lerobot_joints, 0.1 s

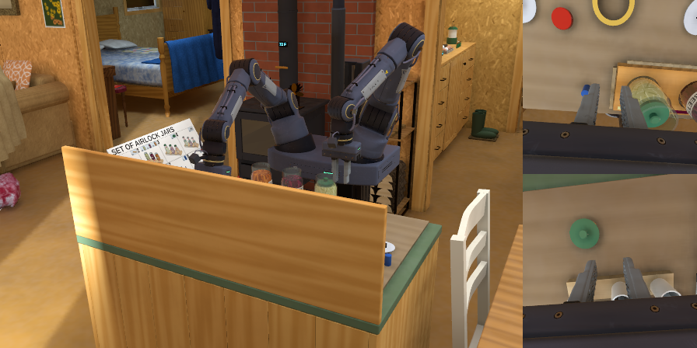R joints -16 62 -13 56 -13 53 16, 678 -108 114, 23 0 -97, 0 -100 0, 32. L joints 9 24 15 107 -31 56 25, 431 221 166, -1 0 -100, 1 -100 0, 25. Torso joints 589. Base. Camera 1903 857 783, -79 -50 -35, -52 85 -3
{"right_j1.pos": -16.3, "right_j2.pos": 62.0, "right_j3.pos": -12.8, "right_j4.pos": 56.1, "right_j5.pos": -13.1, "right_j6.pos": 53.3, "right_j7.pos": 15.9, "right_grip.pos": 29, "left_j1.pos": 9.3, "left_j2.pos": 23.5, "left_j3.pos": 15.4, "left_j4.pos": 107.3, "left_j5.pos": -31.5, "left_j6.pos": 56.5, "left_j7.pos": 24.6, "left_grip.pos": 23, "t1.pos": 589.2, "forward.pos": 0.0, "left.pos": 0.0, "turn_left.pos": 0.0}

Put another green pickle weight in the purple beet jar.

{"right_j1.pos": -17.4, "right_j2.pos": 69.2, "right_j3.pos": -13.5, "right_j4.pos": 49.5, "right_j5.pos": -13.6, "right_j6.pos": 49.2, "right_j7.pos": 18.8, "right_grip.pos": 29, "left_j1.pos": 9.3, "left_j2.pos": 24.1, "left_j3.pos": 14.8, "left_j4.pos": 107.5, "left_j5.pos": -32.5, "left_j6.pos": 55.2, "left_j7.pos": 25.0, "left_grip.pos": 23, "t1.pos": 589.3, "forward.pos": 0.2, "left.pos": 0.1, "turn_left.pos": 0.0}
